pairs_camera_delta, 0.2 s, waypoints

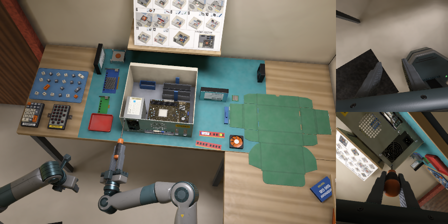R -225 169 1479, 11 -87 47, -80 21 57, 29. L -444 346 1445, 1 45 89, 97 20 -11, 50. Base. Camera 2401, -1 -45 -89

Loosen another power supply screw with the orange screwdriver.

R: position x=+1 y=-5 z=+3 rotation rx=-0.5 ry=+5.1 rz=-2.6 grip=-9 | L: position x=+0 y=+0 z=+0 rotation rx=+0.1 ry=+0.3 rz=-0.3 | base forward=-1 left=+0 turn_left=+0.0
